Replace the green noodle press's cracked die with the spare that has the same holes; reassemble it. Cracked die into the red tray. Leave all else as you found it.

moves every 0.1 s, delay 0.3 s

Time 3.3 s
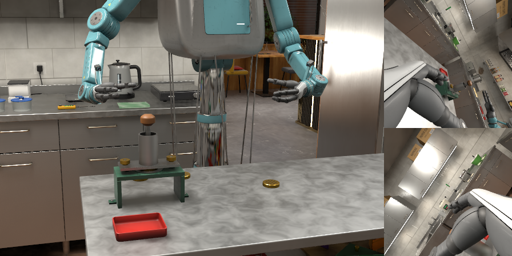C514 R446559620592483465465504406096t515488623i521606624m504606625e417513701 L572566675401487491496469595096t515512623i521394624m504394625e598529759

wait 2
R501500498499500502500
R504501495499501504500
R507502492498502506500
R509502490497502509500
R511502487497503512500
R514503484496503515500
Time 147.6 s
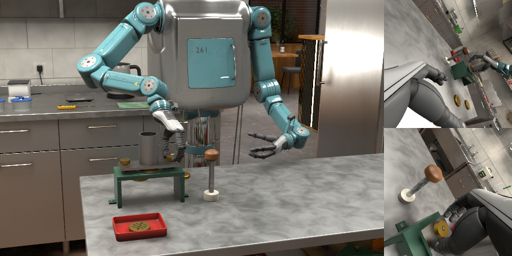C514 R484607598491598484559492420047t516516624i521578626m505578625e414552665 L554616672401487499503469595096t515512623i521394624m504394625e578582753

R497501499511488495500t499504500i500495500m500495500e498484489
R498501499507478497500t499504500i500495500m500494500
R498500499503467499500t499504500i500494500
R500500500500468500500t500504500i500494500m500495500
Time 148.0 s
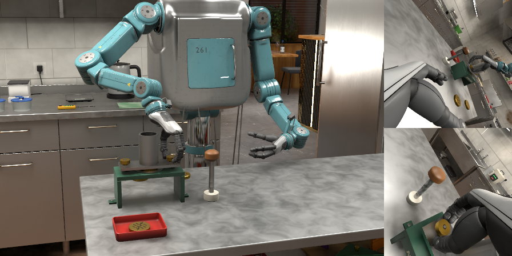C514 R483607598497600494566498425040t516519624i521574626m505575626e413548663 L554616672401487499503469595096t515512623i521394624m504394625e578582753

R501500501500482500500t500504500i500499500m500494500
R501500501500494500500t500504500
Rt500504500m500494500
Rt500505500m500494500
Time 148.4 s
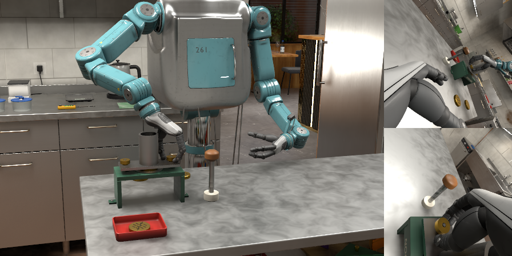C514 R483608598500600500591500458029t515524624i521569626m505568626e414543658 L554617672401487499503469595096t515512623i521394624m504394625e578581753

Rt500504499i500495499m500498499
R500500501500508500500t501514496i500488497m500495497
R500501502501524500500t502525491i500482494m500492495e495512513
R500501501500538500500t504529488i499480493m500490495e498523519
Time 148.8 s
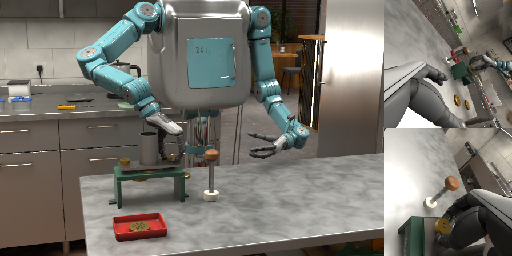C514 R483607598500600500592500460024t515527625i521569626m504564626e415543658 L554616672401487499503469595096t515512623i521394624m504394625e578581753

R500500501500544500500t506531487i499478492m500490496
R501499500499545500500
R501499499499545500500t508529488
R501499499499537500500
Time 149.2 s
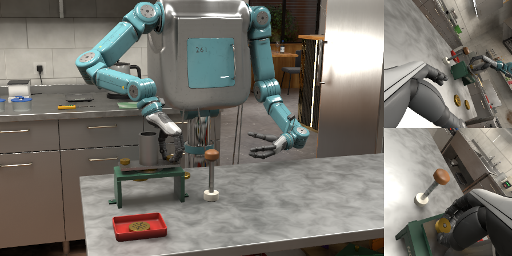C514 R483608598500600500576501435019t512530624i522567625m504562624e414548662 L554616672401487499503469595096t515512623i521394624m504394625e578581753

R501499499499520500500
hold
hold
R501499498500515500500t509530487m501493497
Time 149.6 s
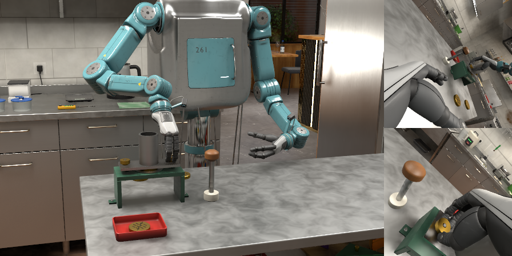C514 R483608598500600500522500402018t512530624i523566625m504561624e419557667 L554616673401487499503469595096t515512623i521394624m504394625e578581753

R501499498500529500500
R502499498500536500500
R502499498500534500500
R502499498499522500500t510530487
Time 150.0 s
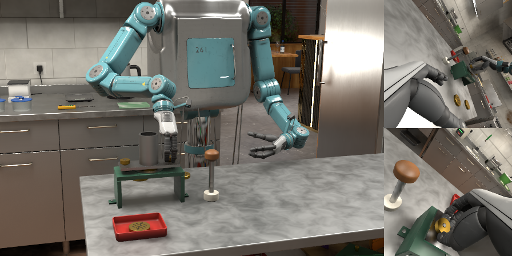C514 R483608598500600500507500400018t512530624i523566625m504560624e421559667 L554616673401487499503469595096t515512623i521394624m504394625e578581753

hold
hold
hold
R501499497500511500500
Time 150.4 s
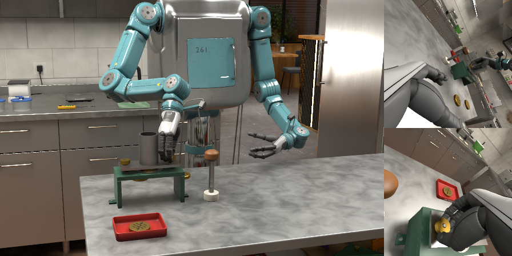C514 R483608599500600500469500405018t512530623i523565625m504560624e432565667 L554616673401487499503469595096t515512623i521394624m504394625e578581753

R501499497500520500500t511531487i497479492m500494498
R502499497500516500500
hold
hold
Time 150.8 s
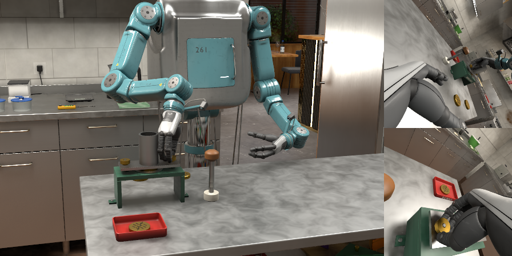C514 R483608599500600500464500407018t513530624i523565625m504560624e434565667 L554616673401487499503469595096t515512623i521394624m504394625e578581753

R500499497499499500500t508524491i500485495m500496498
R501499497499498500500t502509498i500495499m500499500
R501499497500497499500t499500500i500501500m500501500
R501499497500497499500t499499500i500501500m500502500
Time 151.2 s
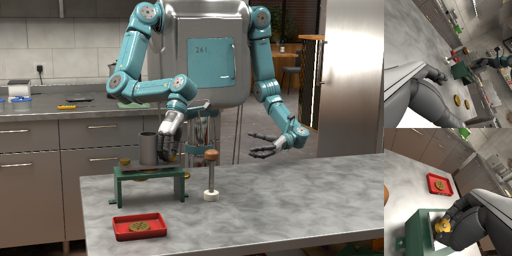C514 R483608599499600500452500413018t514529624i520565625m504560624e439566667 L554616673401487499503469595096t515512623i521394624m504394625e578581753

R500499498500496500500t500499500i500502500m500503500
R500499499499493500500t501499499i500503500m500503500
R500500499500476500500t501496499i500506500m500507500
R500500499500458500500t502496499i500504500m500507500e459484501
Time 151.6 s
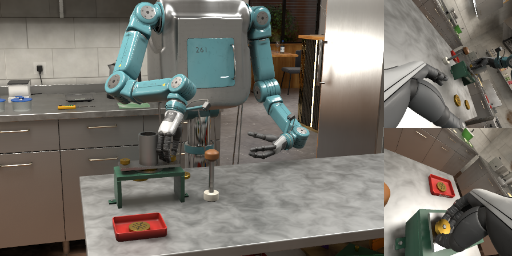C514 R483608598500600500455500411023t513526624i520567625m504561624e438566667 L554616672401487499503469595096t515512623i521394624m504394625e578581753

R499500500500448499500t502497500i500502500m500506500
R500500501500446499500i501499501m500503501
R501500500500446499500t501501501
R501500500501446500500e476466485
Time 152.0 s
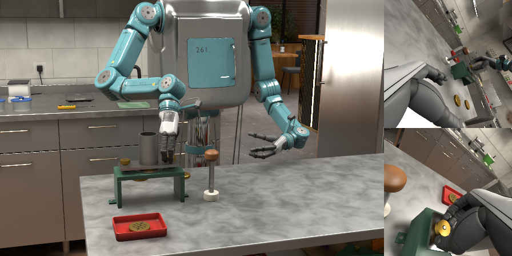C514 R483608598499600500496500400033t514522623i520572625m504568624e428563667 L554616672401487499503469595096t515512623i521394624m504394625e578581753

R499500500501450500500
R498500499500455499500
R499500499500467498500i500500499
R501500500500483499500m500501500
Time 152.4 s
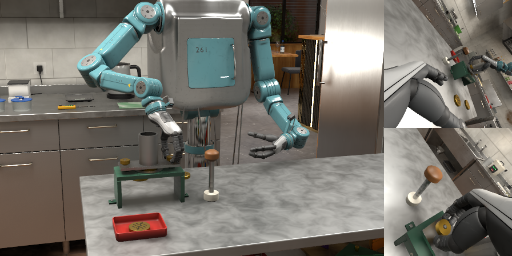C514 R483608598499600500567501426033t515522624i521571626m504570625e414551664 L554616673401487499503469595096t515512623i521394624m504394625e578581753

hold
R500500500
hold
hold
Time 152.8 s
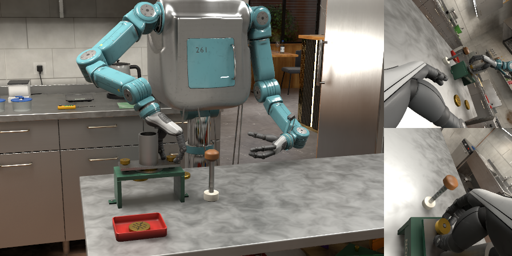C514 R483608598500600500590500457032t515523624i521570625m504570625e415546659 L554616672401487499503469595096t515512623i521394624m504394625e578581753

R500500500500498500500t500505500i500497501m500495500
R500500500500496500500
Ri500496500m500495500
R500500500t500504500i500494500m500495500
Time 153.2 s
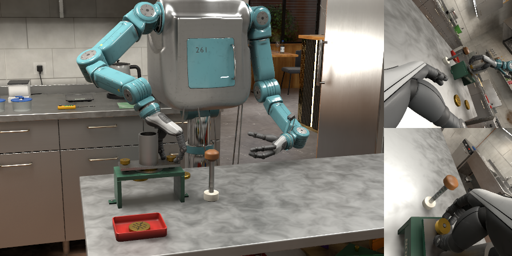C514 R483608598500600500590500457033t515523624i521571625m504571625e415546659 L554616672401487499503469595096t515512623i521394624m504394625e578581753

Rt500504500i500499500m500495500
Rt500499500m500495500
Rm500495500
R500500500500502500500t500507498i500492498m501498499
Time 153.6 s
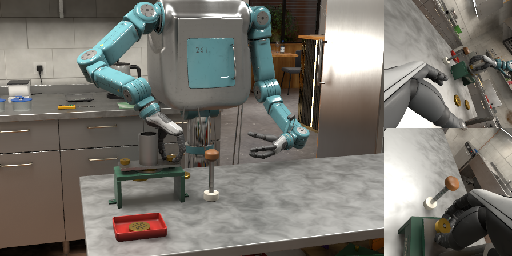C514 R483608598500600500592500460024t515527625i521568626m504565625e415546659 L554616672401487499503469595096t515512623i521394624m504394625e578581753

R499500500500514500500t501519495i499485496m501495497
R499500501500524500500t502526491i499482494m501493496
R500500501500518500500t503524492
R500500500500507500500t504526490i499481493m500491496
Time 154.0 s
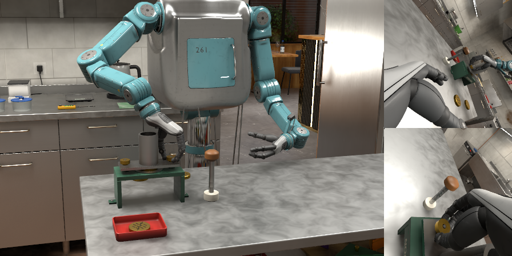C514 R483608598500600500590500457021t515528624i522567626m504562626e415546659 L554616672401487499503469595096t515512623i521394624m504394625e578581753

Rt505527490i499480493m500490496
Rt506528489i498480493
R500500500500503500500t506529489i498479493
R500500500500517500500t506529488i498479492
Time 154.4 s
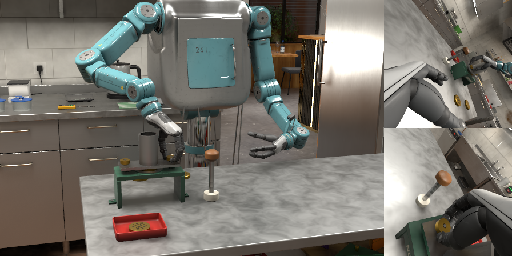C514 R483608598500600500580500439018t513530624i522566625m504562625e413546661 L554616672401487499503469595096t515512623i521394624m504394625e578581753

R500500500500532500500t506531487i499477492m501490496
R500500500500540500500
R501500500500540500500i498477491
R501500499499526500500t507532487
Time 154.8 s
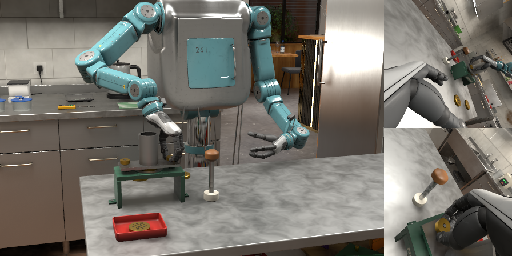C514 R483608598500600500569500427018t514530624i522566625m504561625e413547662 L554616672401487499503469595096t515512623i521394624m504394625e578581753

R500500499499510500500
R500499499500502500500
Rt509532486
hold
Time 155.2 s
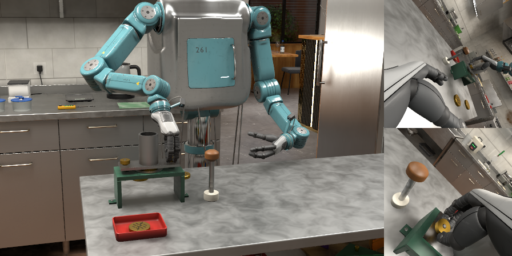C514 R483608598500600499531499405018t512530624i523564625m504561625e417554665 L554616673401487499503469595096t515512623i521394624m504394625e578581753

R500500499500503500500
R501500499500520500500
R501500499500538500500t509533486m500491496
R501500499500547500500
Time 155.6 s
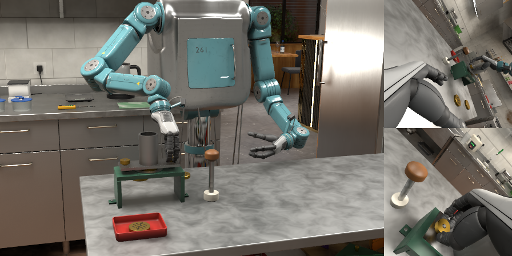C514 R483608598500600500530500405018t513530624i523565625m504561625e417554665 L554616673401487499503469595096t515512623i521394624m504394625e578581753

R500500499500546500500e542517497
R500500499500531500500t512533486i497479492
hold
Rt516533486m501493497
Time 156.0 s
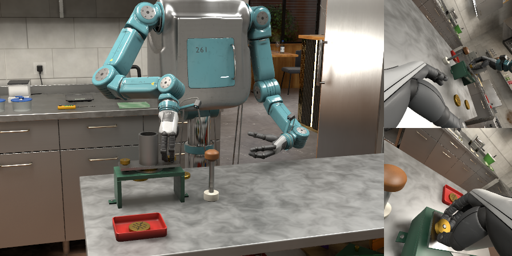C514 R483608598500600500478500402017t511530624i523564625m503561625e427561666 L554616673401487499503469595096t515512623i521394624m504394625e578581753

hold
R501499499500500501500t513526491i498484494m501495498
R501499499500497501500t505509498i499494498m500498499
R501500499500493500500t500499500i500501500m500501500
R501500499500491499500t500499500m500501500
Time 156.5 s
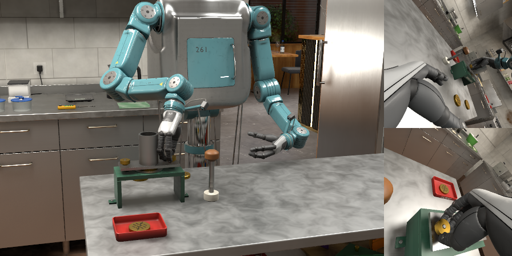C514 R483608598500600500461500408016t509530624i523564625m503559624e434563665 L554616673401487499503469595096t515512623i521394624m504394625e578581753

R501500499500491500500t500499500i500502500m500502500
Rt500499500i500502500m500502500
R501500500500498500500t501496500i500506500m500507500
Rt505491500i499509500m500514500
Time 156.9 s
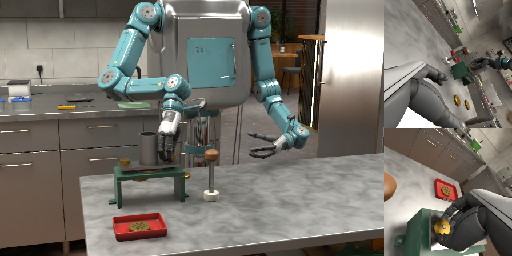C514 R483608598500600500469500405020t509528624i523565625m503560625e431563666 L554616673401487499503469595096t515512623i521394624m504394625e578581753

Rt507491500i499506500m501511500
Rt505496500i499503500
Ri499500500
R500496500500499500500t501497500i499504500m500504500
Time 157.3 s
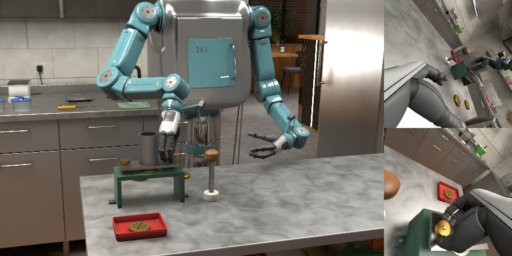C514 R483607598500600499473499404030t510523624i523571625m503567625e430562666 L554616672401487499503469595096t515512623i521394624m504394625e578581753

R500486500500498500500t500491500i499510500m500510500
R501479500498493500500t500487500i500514500m500513500
R504480501496484500500
R508485502494475501500
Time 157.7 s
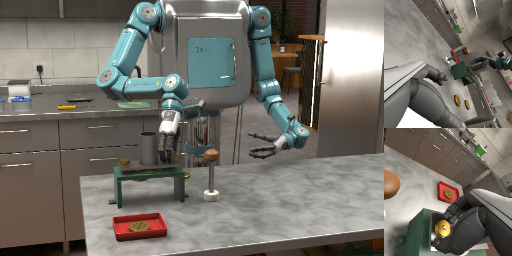C514 R483607598500600500474500403040t515519624i521574625m504574625e430562665 L554616672401487499503469595096t515512623i521394624m504394625e578581753

R511488502492471501500
R514490502491469501500e478486499
R517491502491469502500e481485497
R517491501491469503500
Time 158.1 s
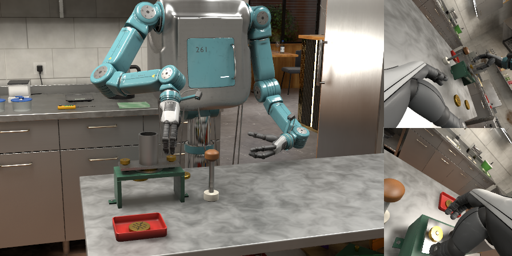C514 R485599598500600494495494400065t515507624i521587625m504587625e424559665 L554616672401487499503469595096t515512623i521394624m504394625e578581753

R518492502492469504500
R518493502492470505500
R518494501493470506500
R518495501493469507500
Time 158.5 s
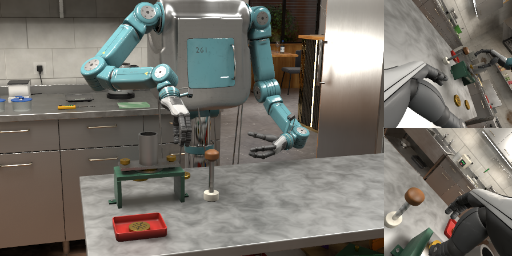C514 R492595598502598481540482410066t515506624i521588625m504587625e416553664 L554616672401487499503469595096t515512623i521394624m504394625e578581753

R519496501494469508500
R519496500495469509500
R519497500496469510500
R520499500496470510500
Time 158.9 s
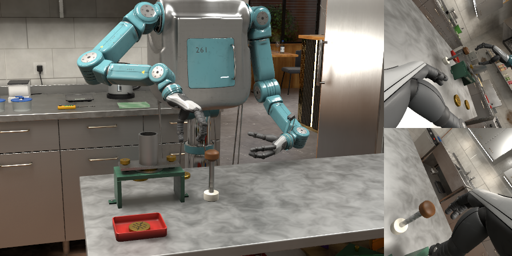C514 R499593599503596473572479434066t515506624i521588625m504587625e415547660 L554616673401487499503469595096t515512623i521394624m504394625e578581753

R519501499497470510500
R516504498498472509500
R511506497499477507500
R506506498500485505500
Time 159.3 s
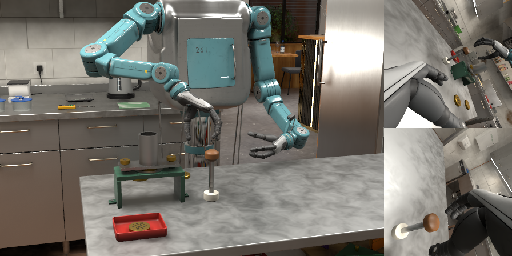C514 R507591599504594467596487474066t515506624i521588625m504587625e420540652 L554616672401487499503469595096t515512623i521394624m504394625e578581753

R502503499500493502500
hold
hold
R500509498t500504500i500497500m500498500
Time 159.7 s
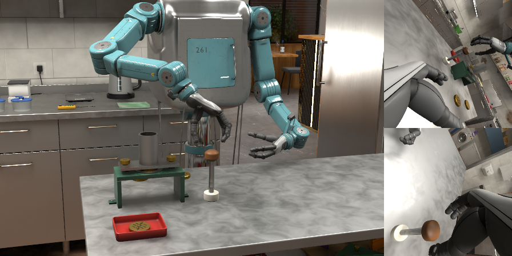C514 R513593597505594467599499512066t515506624i521588625m504587625e428538647 L554616672401487499503469595096t515512623i521394624m504394625e578581753

R502518496t500507500i500495500m500495500
R502521495i500495500
R502518495t500506500i500495500m500495500
R501514496t500505500i500495500m500496500
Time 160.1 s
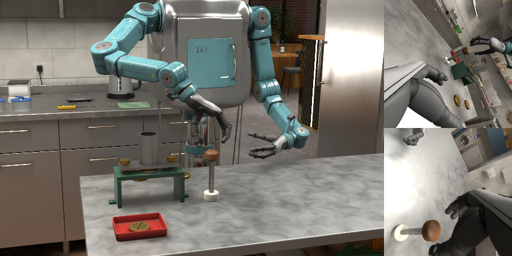C514 R513594597505594467599500514066t515506624i521588625m504587625e429538647 L554616673401487499503469595096t515512623i521394624m504394625e578581753

R501510497i500495500m500496500
R500506498500500501500t500504500i500495500m500496500
Rt500503500i500495500m500496500
Rt500504500i500495500m500496500
